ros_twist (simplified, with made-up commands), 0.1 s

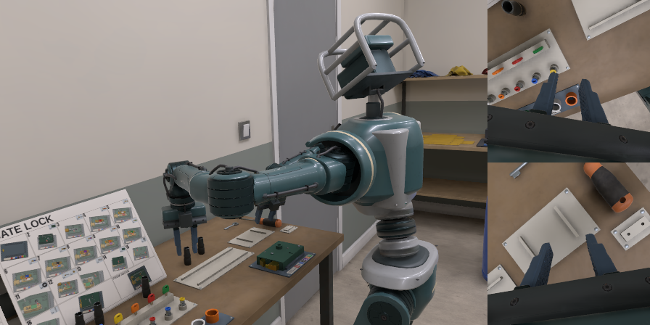R 458 -89 69, 41 -19 -89, -45 -89 -2, 47. L 399 387 147, 1 -1 -100, -64 -77 0, 30. Base. Camera -338 1141 595, 57 -80 -21, -82 -57 -5

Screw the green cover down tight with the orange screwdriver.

right_twist: {linear: {x: 0.076, y: -0.210, z: 0.000}, angular: {x: -0.11, y: -0.46, z: 0.87}}
right_gripper: {position: 0.047}
left_twist: {linear: {x: 0.000, y: 0.000, z: 0.000}, angular: {x: 0.00, y: 0.00, z: 0.00}}
left_gripper: {position: 0.030}
cmd_vel: {linear: {x: 0.000, y: 0.000}, angular: {z: 0.00}}
